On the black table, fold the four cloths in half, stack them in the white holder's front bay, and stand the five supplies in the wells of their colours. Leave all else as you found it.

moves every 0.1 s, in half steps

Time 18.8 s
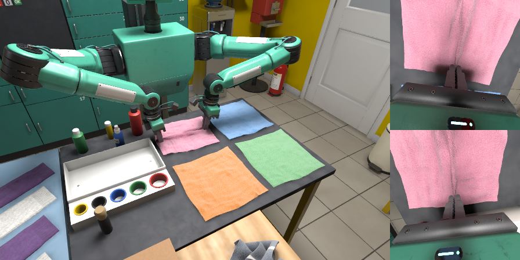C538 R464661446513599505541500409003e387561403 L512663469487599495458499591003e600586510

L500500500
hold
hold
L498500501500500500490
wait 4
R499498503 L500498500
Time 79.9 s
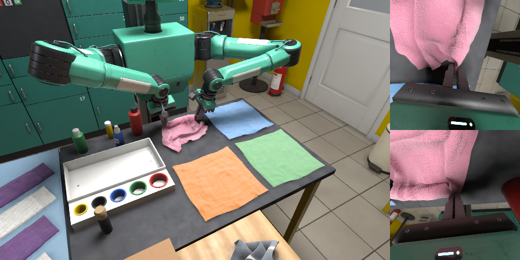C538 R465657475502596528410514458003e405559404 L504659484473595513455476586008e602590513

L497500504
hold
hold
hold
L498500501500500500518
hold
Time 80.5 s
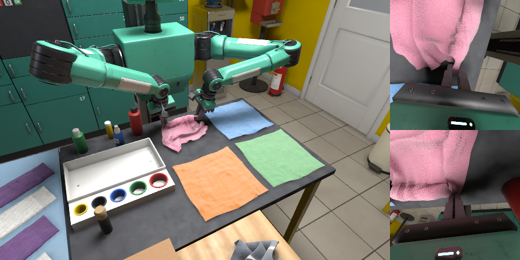C538 R465657475502596527410514458003e406559404 L504659485473595513455476586024e602590513

hold
hold
L501496502499500498504
L501494502
L501492502
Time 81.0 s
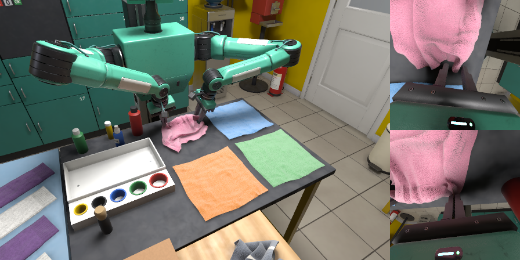C538 R465657475502596527410513458003e406559404 L504659485474596513455476586030e602590514

L501490502
L501484502499498498500
L502478499498496497500
L504472495497496495500
L506468490497496495500
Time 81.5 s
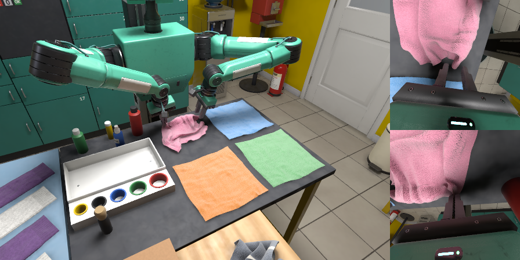C538 R465657475502596527410513458003e406559404 L505655485475596511453478586030e602587514

L506468483496494493495
L508472477495492491500
L510478469493492492486e492474493
L511486466493494492500
L512496464495494491492
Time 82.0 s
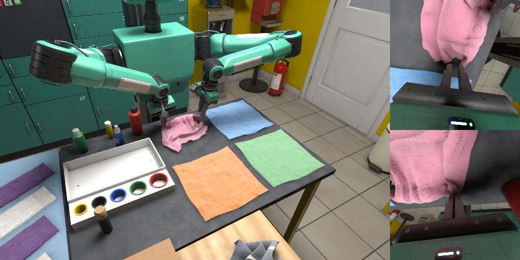C538 R465657475502596527410513458003e406559404 L508648477482598505446486583015e600580513

L511506462495492491500
L510518465493492492495
L509528467493492492500
L508534473495494491500
L504538479495494491500
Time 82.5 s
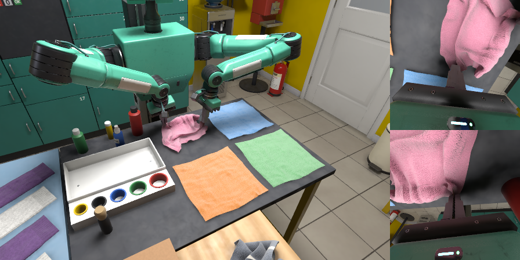C538 R465657475502596527410513458003e406559404 L511653468489599500440494580000e598581508

L501540486494494494500
L501536493495496496500e495514487
L501528497498496497500e496508489
L499518498
L500510500499500498500
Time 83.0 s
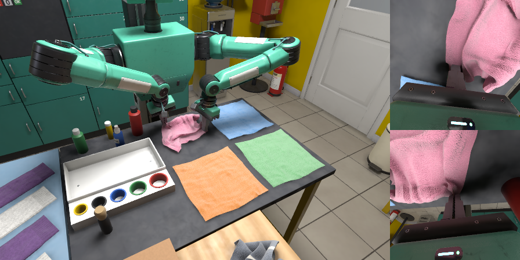C538 R464657475502596527410514458003e406558404 L511663465494600496437499577000e596585504

R499500503 L502504499
L504504495500504500500
L508504489500506500500
L512502484498508501500
L515502478497512499500
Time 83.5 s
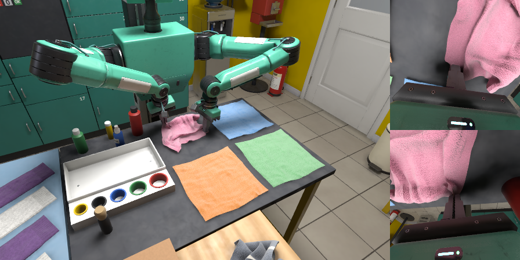C538 R464657475502596527410514458003e406559404 L513663463494600496440499580000e597585504

L519502476499514498500
L519502473499514498500
L521502472500516500500
L521502472500516500500
L521502472497516499500
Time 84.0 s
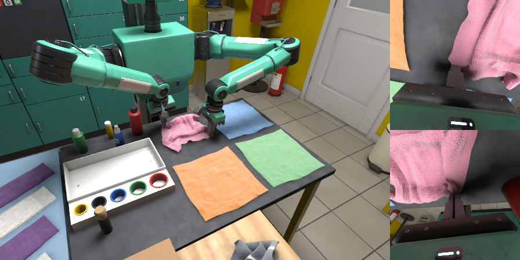C538 R464657475502596527410514458003e406558404 L518663456493600498451499587000e597586505

L521502472497516499500
L523502471500516500500e500498500
L523502471500516500500
L521502472497516499500
L520502475497514499500
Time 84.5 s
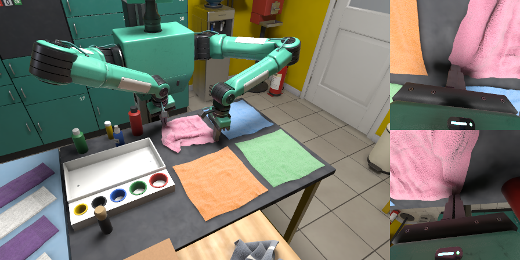C538 R464657475502596527410514458003e406558404 L523663449493600498465499594000e598585505

L518502479499512498500
L515502482500510500500
L511502487498508501500
L507502492
L504502495499502498500
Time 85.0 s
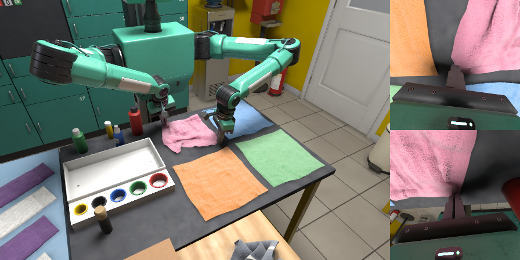C538 R465657475502596527410514458003e406558404 L527663445492600499473499596000e598586505

hold
hold
hold
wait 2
R501500502499500503500
R504504503497498504500
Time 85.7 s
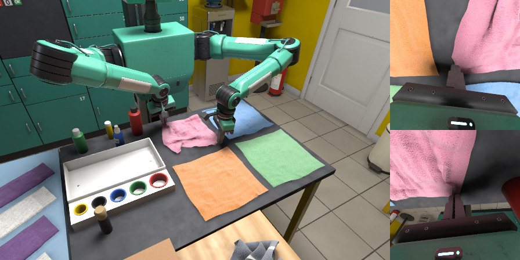C538 R465657475501596527410513458003e407558404 L527663444493600499473499596000e597586505

R507508505495498507500
R510512506492498509500
R511512508492498509500
R511512508492498509500
R507510505493498508500
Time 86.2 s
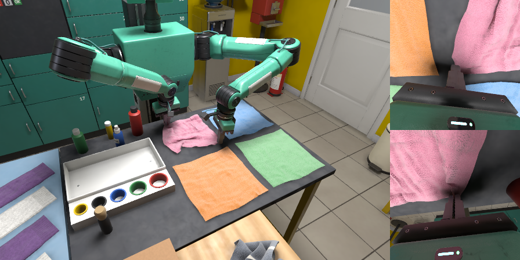C538 R467661476493598521411503455003e420557406 L527663444493600499473499596000e597586505

R504508503496498505510
R497504499498498501507
R494502497500500500516
R489500497
R489500497500500500510
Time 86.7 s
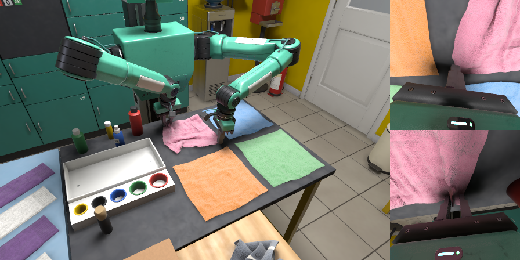C538 R467661476490598519411500455021e422557407 L527663444493600499473499596000e597586505

R489500497
R489500497500500500510
R489502497
R489502497500500500510
R488500495e489496501
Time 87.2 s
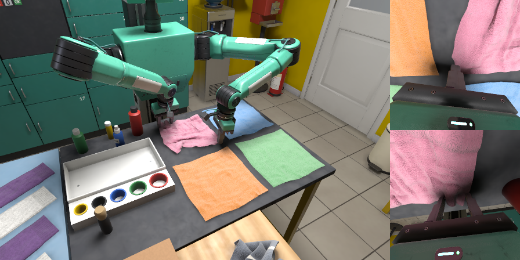C538 R465661475491598519411500455050e419557406 L527663444493600499473499596000e597586505

R488500495500500500510
R487500498
R490502499500500500509
R490502499
R491500496
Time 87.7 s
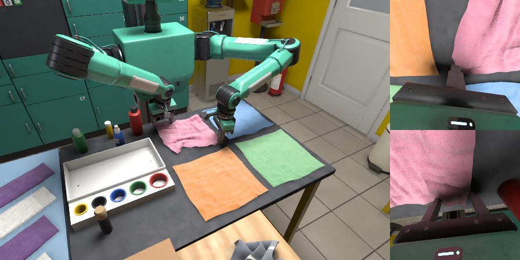C538 R462661474491598519411500455069e416556406 L527663444493600499473499596000e597586505

R494492497
R497480499
R501464497
R503454496
R501468497
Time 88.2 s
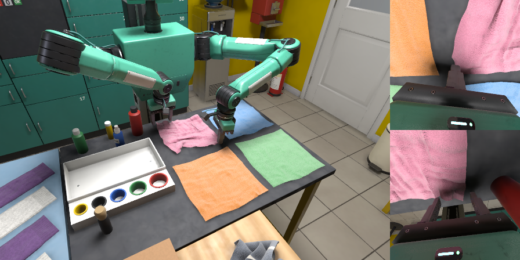C538 R462655473491598519411500455069e411552407 L527663444493600499473499596000e597586505

hold
hold
hold
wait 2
R502500499
hold
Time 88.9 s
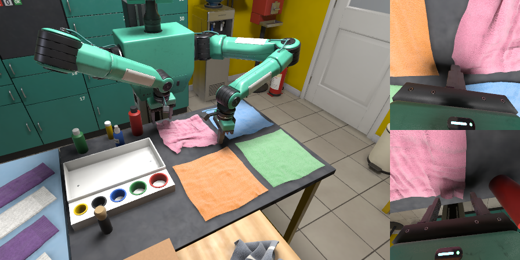C538 R462654473491598519411500455069e410552407 L527663444493600499473499596000e597586505

hold
hold
R501500506
R503500510500500500496
R506502515497500499500
R509508520496500497497
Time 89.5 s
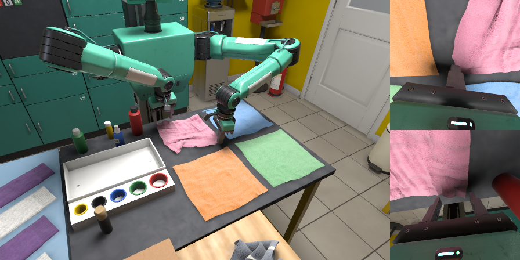C538 R463654475491598518411500455063e413552408 L527663444493600499473499596000e597586505

R510516522496500497500
R509522520495500498500
R506526515494500497500
R503526510
R500520504497500499500e524504505
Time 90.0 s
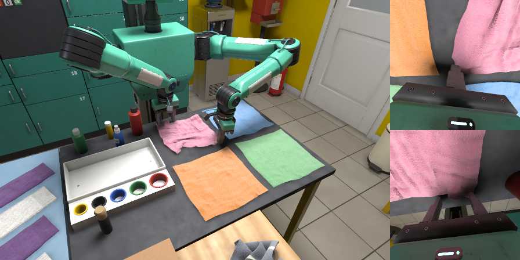C538 R465661479493599514411500455063e424552410 L527663444493600499473499596000e597586505

R499514503497500499500
R498506501
R496502500 L502502499498498501500
R491502500 L503502498500496500500
R487502501 L505502497499492498500
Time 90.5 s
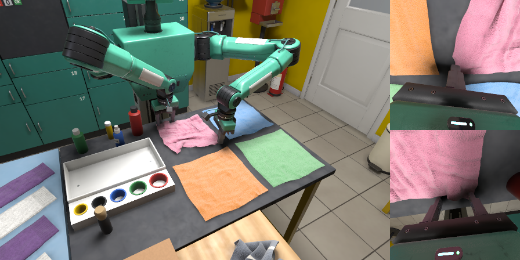C538 R465662479493599512411500454062e426552411 L528663444493600499471499596000e598586505

R484502500 L505502497499490498500
R481502499 L506502499500490500500
R480502497 L509502500500490500500
R481502499 L509502500497488499500
R486502499 L508502498497488499500
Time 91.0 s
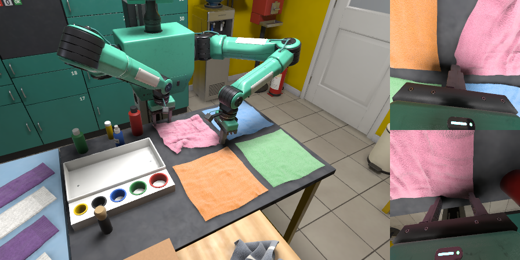C538 R461662478493599512411500455062e423551410 L529663444493600497461500592000e598586507

R490502499 L506502499500490500500
R493502499 L504500500500494500500
hold
L498500501
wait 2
R496498500 L498496501
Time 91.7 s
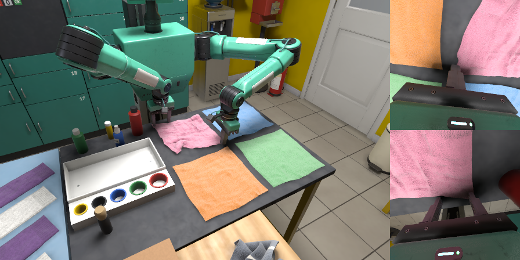C538 R460662478493599512411500455062e423551410 L530663443493600497457499591000e599587507

R497494499 L498492501
R501486497 L497484504502500499500
R503476494 L495476507e497482499
R507468484 L489468513
R511466475500500500490 L486466520501498502500
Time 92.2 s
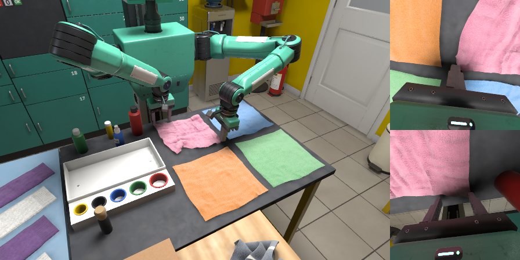C538 R461657476493599513411500455063e418549410 L529658445493600498458499591000e599583508

R518466462 L483466528503498501500
R522468453500498500486 L478468535504500503500
R525472442499492498500 L473474542
R526478437496484497487e465504495 L470480549503498501500
R527484434495478496500e474508494 L467486551503498501500
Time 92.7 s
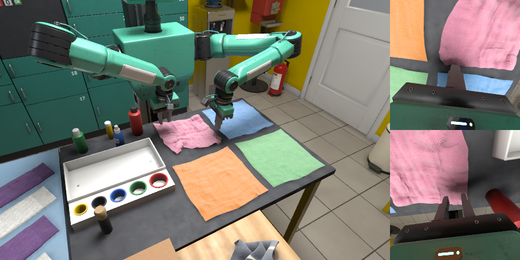C538 R468649462493599511414500449026e406549409 L523651455492600500456496590000e599580511

R530490430494476494486e476514490 L468490553504498503500
R528498427494474494500e482520489 L466496554
R527504430493474495489 L466504554503500501500
R526510432493474495500 L468510553503500501500e497498495
R525516438495476496500 L470516549504498503500
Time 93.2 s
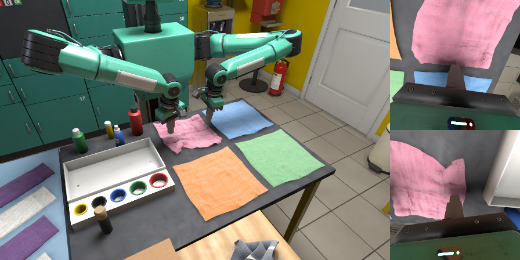C538 R476649443496600505429501430000e402553406 L515651469491600502456494589000e599578511

R523524443494476494500 L472522543
R520530450493476495500 L476528539503500501500
R513534463495480496500 L483530530503500501500
R509536472495484496500 L486532524504498503500
R505532484496490497500 L489528513
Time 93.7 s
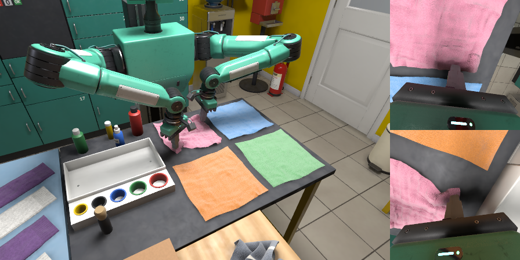C538 R481658430499600501445500417000e402561403 L509659478489599505454491589000e599583508

R503528494 L493524508
R501520497 L497518504
R500512500 L499510503
R497506499
R496506497500502500500e503500501 L499504503
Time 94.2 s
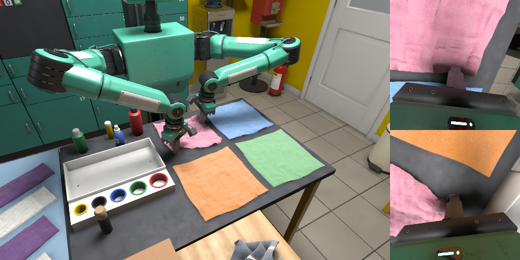C538 R481662429500600500446500416000e404564402 L508663479489599505454491588000e599586507

R494506494500504500500 L500502504
R491506489500506500500 L501502506
R487506482498508501500 L502504508503500501500
R486506478499508503500 L502502508
R486506478499508503500 L503502510
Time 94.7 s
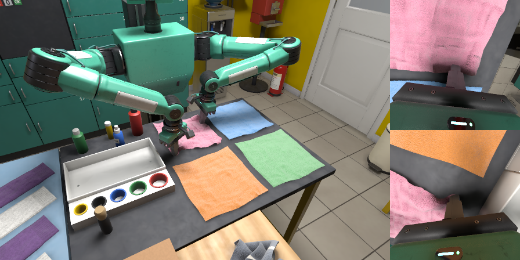C538 R480662426500600501442501419000e401563402 L509663480488599505454490588000e599586508

R486506478498508501500 L503504510
R485506477498510501500 L503504510e503496505
R485506477498510501500 L502502512
R486506478498508501500 L504504511
R486506480498508501500 L503504510
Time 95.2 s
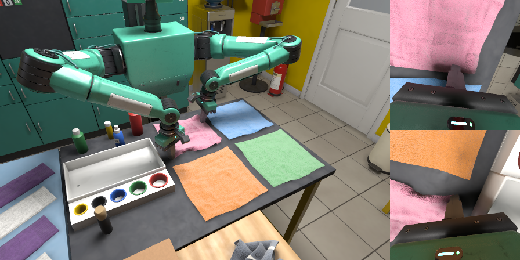C538 R477662421501600501436501423000e397564401 L509663482488599505455490589000e600585510

R487506482499508503500 L502502508
R488506484499506503500 L502504508
R490506487498504501500 L502504508
R492506491
hold
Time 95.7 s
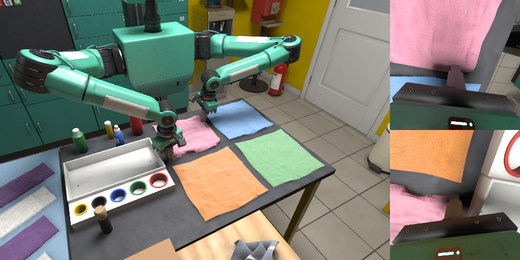C538 R476662418500600501432501426000e394564401 L510663483488599505454490588000e600585511

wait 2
R496500497 L500500504
R495494498 L500496504
R497480502500494500500 L499488503
R497468506499484498500 L499480503
R495460512498474497500 L498476501497500499500
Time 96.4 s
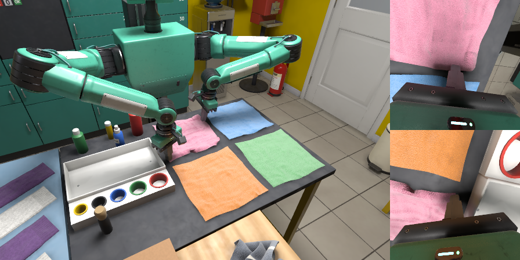C538 R475658417501600500437501423000e392563402 L510660483488599506454489588000e600584512

R493456516498466497510 L499472498496500500510
R493458520500462496500 L500472496496500500500
R490462524500462496508e477488508 L502474495497500499510
R488466527500462496500e477488508 L501474493497500499500
R488470532500464496509e478494506 L500474491496500500509
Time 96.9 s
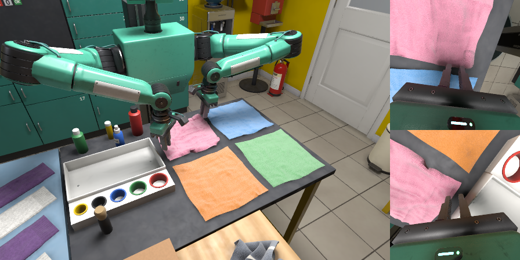C538 R473648423504600500467502406018e386559404 L510653481488599502454493589018e601580514

R486474533500464496500e480498505 L501476490496500500500
R486478536500462496508e481500504 L502478487496500500508
R485482538500462496500e481500504 L501480486
R484484541500462496509e483502503 L501480486497500499509
R484488541500462496500e485504502 L501480486495500498500
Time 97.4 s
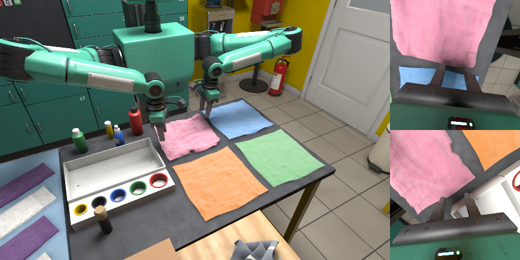C538 R469642433508600502503502400044e380558406 L511647478488599499454496589044e601577515

R485490543500462496508e486504499 L502480483495500498508
R485494543500462496500e487506498 L504484482496500500500
R486498540500464496500e492508498 L503486480
R488500536500468496500e495508498 L502488483497500499500
R490500531501472497500e496508497 L501488486497500499500
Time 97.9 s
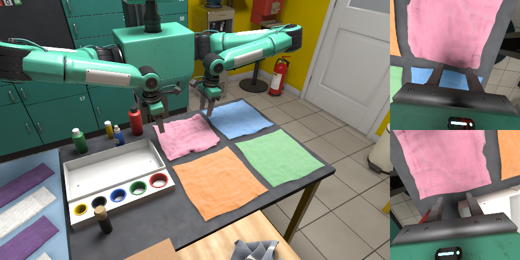C538 R465641443512599505536500407052e377559406 L512643472489599495454499589052e600575515

R493500520501482497500e499506498 L500492488
R497500511501490497500 L501494493498500501500
R497500506
hold
hold
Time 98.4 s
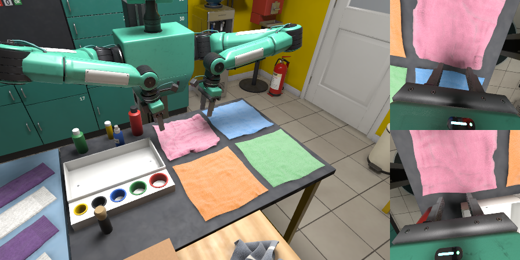C538 R464641446513599506545500411052e376560406 L512642470488599494454500589052e600574515

hold
R502504503 L499504503
R503512505 L498510505
R504520507500498500500 L498520508500498500500
R506530510 L496532509
R509540511498498501500 L496542509500498500500e500518491
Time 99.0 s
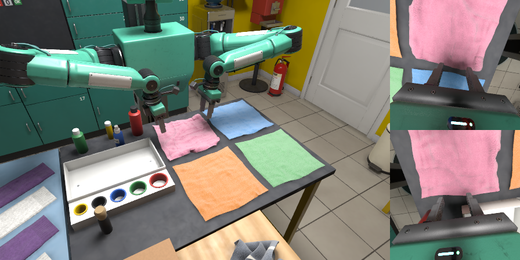C538 R465646447513599507546500411052e380562404 L512647471488599494454500589052e600577514

R509548511 L496548509498498501500
R508548509500498500500 L499548510498496501500
R504548507500496500500e528522489 L498548508
R502540503 L498540505499498498500
R500532504 L497532504499498498500
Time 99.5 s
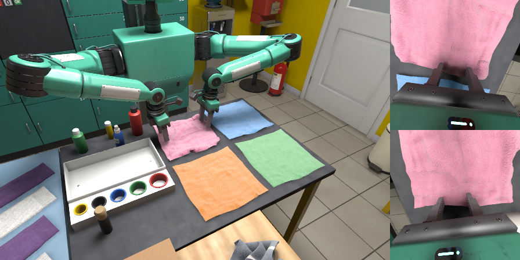C538 R467659449512599507548500412052e388568401 L511660473488599493452500588052e600584512

R499520503 L497520502
R499512503 L498512501
R498504501500498500500
R498504501500498500495 L498504501500500500495
hold
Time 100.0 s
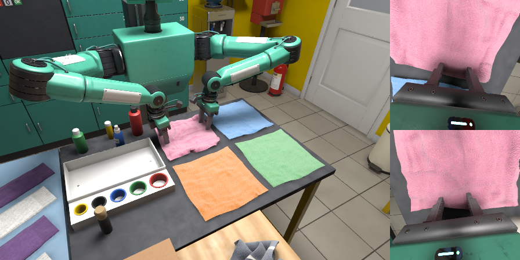C538 R467662449512599506549500413051e389570400 L511663474489599493451500587048e600586511

L500504500500500500497
R500504500500500500497
hold
hold
R498504501500500500496 L500502500498500501495
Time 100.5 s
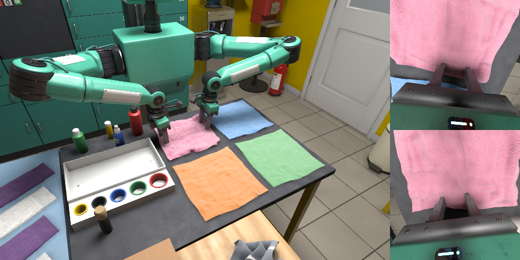C538 R467662449512599507549500413045e389570400 L511663474488599494451500587045e600586511

hold
R498504501500500500497
hold
R498504501500500500495 L500504500499500498493
hold
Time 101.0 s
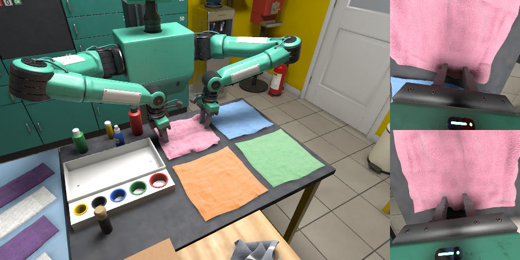C538 R467662449512599507549500413035e389570400 L511663474488599493451500587035e601586511

R498504501500500500493 L500504500500500500494
hold
hold
hold
R500504500500500500494 L500502500499500498493
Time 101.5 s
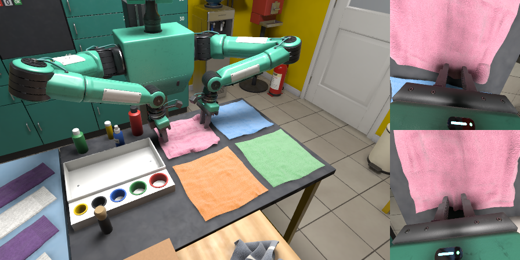C538 R467662449512599507549500413024e389570400 L511663474488599493451500587023e601586511

hold
R500504500500500500497
hold
R499504503500500500495 L500502500500500500494
hold
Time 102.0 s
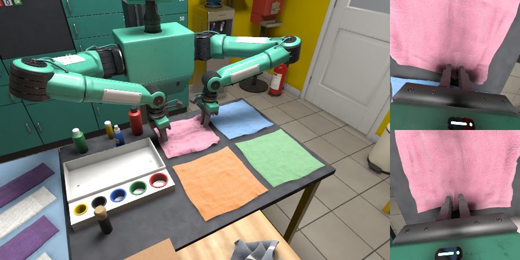C538 R467662449511599507549500413017e389570400 L511663474489599493451500587017e600586511

L500502500500500500497
hold
R498504501500502500492 L500502500498500501493
R498504501500502500492 L500502500498500501493
R499504503500500500495 L499502503500500500495
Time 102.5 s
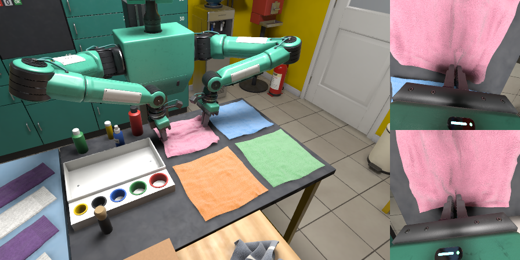C538 R467662449511599506548500413003e389570400 L511663473488599493451500587003e601586512

hold
hold
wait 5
R498500501 L499500503
R498494501 L499494503
R499484503 L498484501
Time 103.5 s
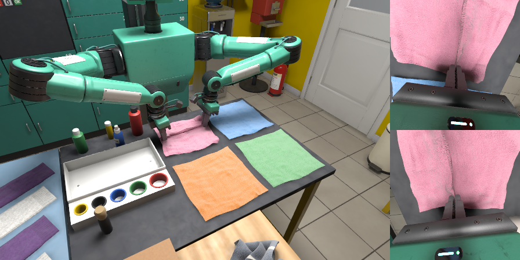C538 R467661449511599507549500413003e389569400 L511662473488599493451500587002e601586512

R499474503 L500474500
R498466501 L500466500e498474505
R498458501500502500500 L500458500499502498500
R499450498 L499452498
R499446498e480472514 L501448497
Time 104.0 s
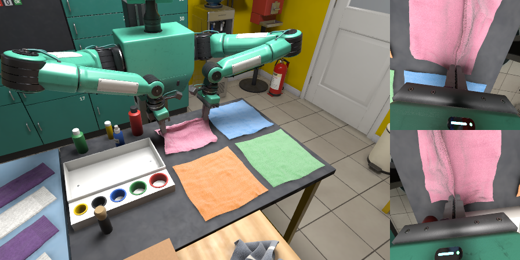C538 R467651449512599506548500412003e386564402 L511652473489599493452501588002e600579513

R499446498e480472514 L500446496500502500500
R501448497500502500500e482476513 L500446496
R500448496e482478513 L501446493
R501446493e479480512 L500446491
R501446493e478482510 L500446491500502500500
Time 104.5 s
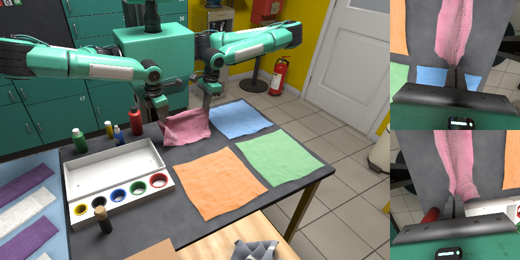C538 R467635447512599506547500412003e380557406 L512636470488599493453501588002e600571516

R501446493502502499500e482484513 L501446490
R500450491 L501450490500502500500
R500454491 L501454490
R501462493 L501462493
R500470496 L502470495
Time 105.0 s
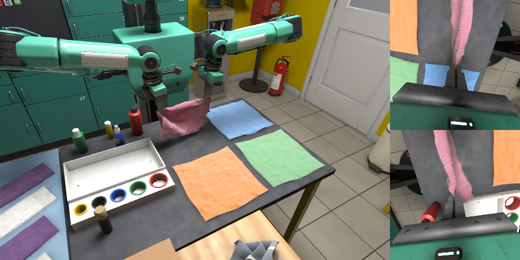C538 R468624445512599507546500411003e375553409 L512625468488599493454500589002e599566518

R500480496 L500482496
R501486497498502501500 L499488498
hold
R499498503500500500500
hold
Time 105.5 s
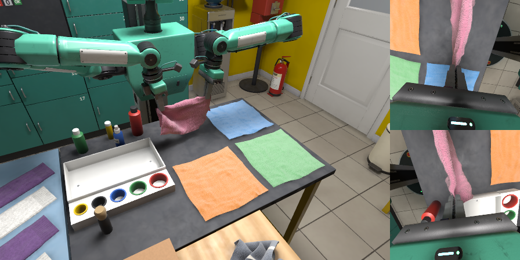C538 R468621444512599506546500411003e375552410 L512622467488599493454500589002e598565518

hold
hold
hold
R497498504
hold
